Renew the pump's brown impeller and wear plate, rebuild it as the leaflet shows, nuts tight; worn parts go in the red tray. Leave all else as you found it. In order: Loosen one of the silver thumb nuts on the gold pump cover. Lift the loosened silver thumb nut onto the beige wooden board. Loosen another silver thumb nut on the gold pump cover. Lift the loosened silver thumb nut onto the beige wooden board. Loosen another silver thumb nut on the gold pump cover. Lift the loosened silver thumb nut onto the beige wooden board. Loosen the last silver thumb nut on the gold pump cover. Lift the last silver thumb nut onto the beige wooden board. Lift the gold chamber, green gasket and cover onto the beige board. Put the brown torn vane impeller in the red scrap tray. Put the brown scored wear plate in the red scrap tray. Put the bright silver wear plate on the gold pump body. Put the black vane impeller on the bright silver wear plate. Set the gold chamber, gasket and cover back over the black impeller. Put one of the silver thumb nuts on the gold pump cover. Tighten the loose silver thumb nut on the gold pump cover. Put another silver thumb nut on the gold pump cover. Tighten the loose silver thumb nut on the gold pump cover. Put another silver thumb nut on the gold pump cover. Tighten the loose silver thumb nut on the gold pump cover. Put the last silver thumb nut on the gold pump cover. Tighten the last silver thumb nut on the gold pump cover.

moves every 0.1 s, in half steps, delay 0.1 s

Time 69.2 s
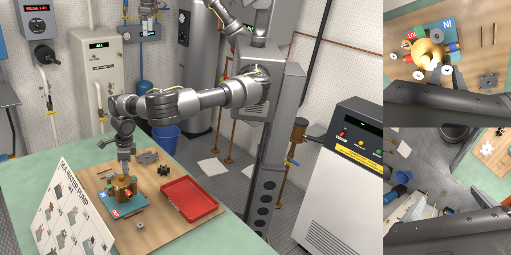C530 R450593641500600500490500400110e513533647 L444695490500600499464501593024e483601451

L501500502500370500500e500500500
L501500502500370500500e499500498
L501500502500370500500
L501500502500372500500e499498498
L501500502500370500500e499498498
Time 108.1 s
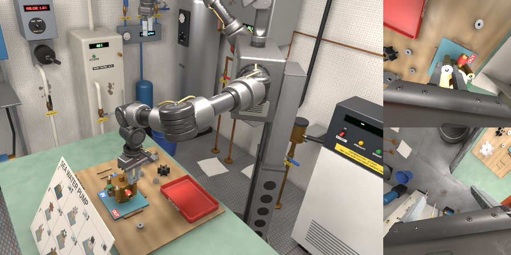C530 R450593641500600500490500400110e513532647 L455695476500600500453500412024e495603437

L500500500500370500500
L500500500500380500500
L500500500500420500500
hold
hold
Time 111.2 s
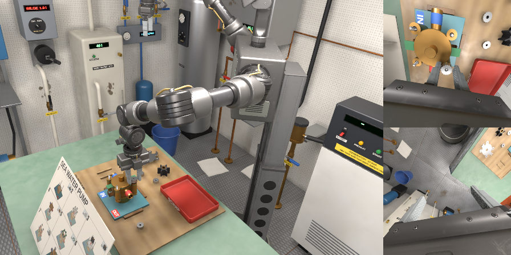C530 R450593641500600500490500400110e513533647 L455696476501600500594500533030e493595440

L501500502500576500470
L502500499500480500500
L500500500500404500500
L500500500500374500500
L503500501500368500500
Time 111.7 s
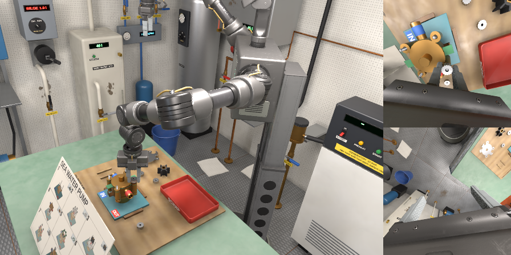C530 R450593641500600500490500400110e513533647 L455695476500600500596500529025e493598439

L503500501500370500500
L503500501500370500500
L503500501500370500500e503510498
L503500501500370500500
L503500501500370500500
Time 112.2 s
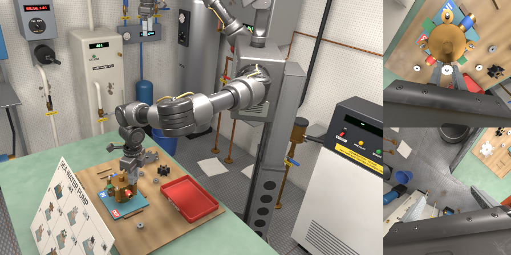C530 R450593641500600500490500400110e513533647 L455695476500600500515500599025e494601438

L504500502500370500500
L504500502500370500500e505510497
L504500502500372500500
L504500502500370500500
L504500502500370500500e502496499
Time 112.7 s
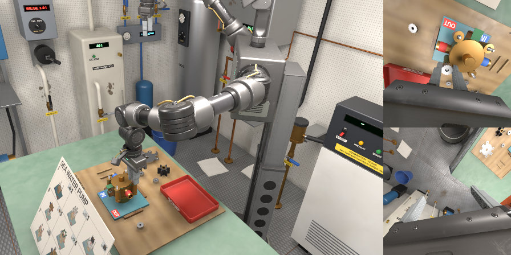C530 R450593641500600500490500400110e513533647 L455695476500600500417500556025e495604437

L502500503500370500500
L502500503500370500500e498498501
L502500503500372500500e500502500
L502500503500372500500e498494501
L501500502500370500500
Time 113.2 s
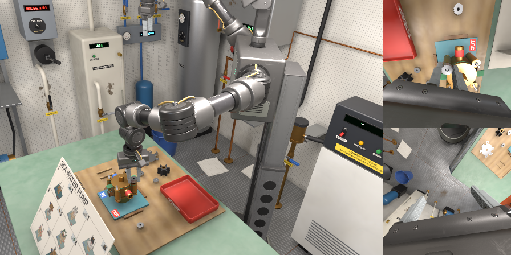C530 R450593641500600500490500400110e513533647 L455695476500600500413500450025e495603437

L501500502500370500500e502504499
L501500502500370500500e500498500
L501500502500370500500e498494501
L501500502500372500500
L501500502500398500500
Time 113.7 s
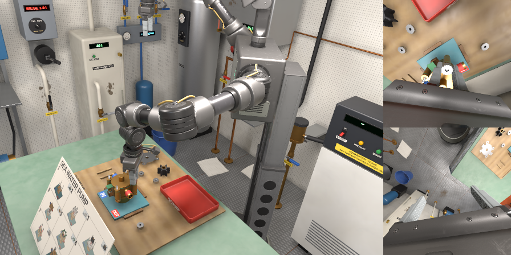C530 R450593641500600500490500400110e513533647 L455695476500600500508500400025e495604437

L500500500500446500500
hold
hold
hold
hold
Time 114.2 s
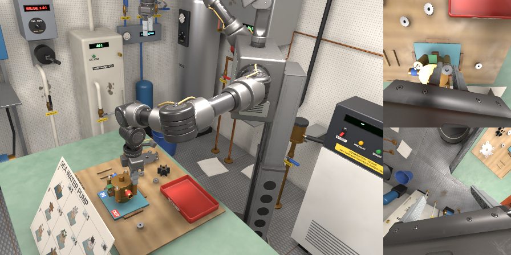C530 R450593641500600500490500400110e513533647 L455695476500600500542500409025e495605437

hold
hold
L500502500
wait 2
L500502500500550500510e497488502
L500502500500600500506
L500502500500626500500
L500500500500630500500
L501500502500630500500e496486505
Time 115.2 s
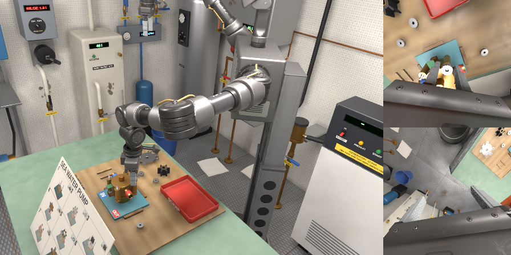C530 R450593641500600500490500400110e513533647 L455696476500600500478500402031e495602437

L501498502500630500500
L501498502500630500500
L500500500500630500500e496484505
L500500500501630502500
L500500500501630502500
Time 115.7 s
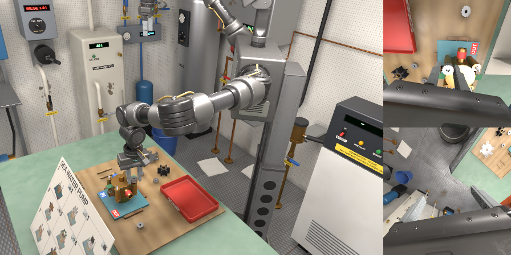C530 R450593641500600500490500400110e513532647 L455695476500600500403500477031e494599438

L502500499500630500500
L500498500500630500500e494482509
L500498500500630500500
L500498500500628500500
L501500502500630500500
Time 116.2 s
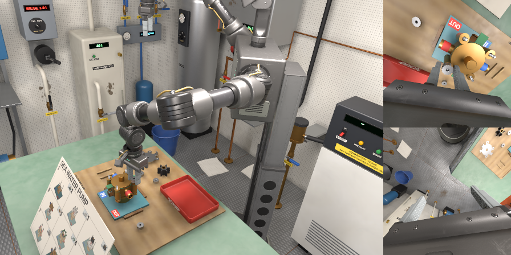C530 R450593641500600500490500400110e513532647 L455695476500600500437500578031e493595439

L500500500501630502500e502500499
L500500500501630502500
L502500499500630500500e502504496
L500500500500630500500
L500500500500628500500
